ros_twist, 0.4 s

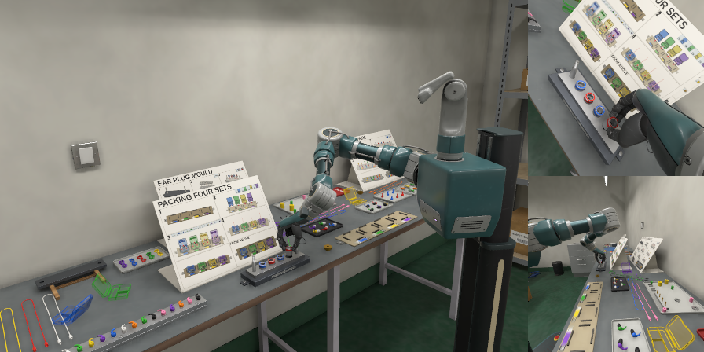R 530 -107 67, 4 0 -100, 86 -51 4, 16, tips 15 31 124, 23 62 125, 6 60 125, -10 42 56, -22 42 51. Base. Camera 640 1098 668, -3 -96 -27, -100 4 -5

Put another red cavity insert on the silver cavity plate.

twist: {linear: {x: -0.003, y: 0.000, z: -0.001}, angular: {x: 0.00, y: 0.00, z: 0.00}}
gripper: {position: 0.001}
thumb: {thumb_x: 0.000, thumb_y: 0.000, thumb_z: 0.000}
index: {index_x: 0.000, index_y: 0.000, index_z: 0.000}
middle: {middle_x: 0.000, middle_y: 0.000, middle_z: 0.000}
ring: {ring_x: 0.000, ring_y: 0.000, ring_z: 0.000}
little: {little_x: 0.000, little_y: 0.000, little_z: 0.000}
cmd_vel: {linear: {x: 0.000, y: 0.000}, angular: {z: 0.000}}
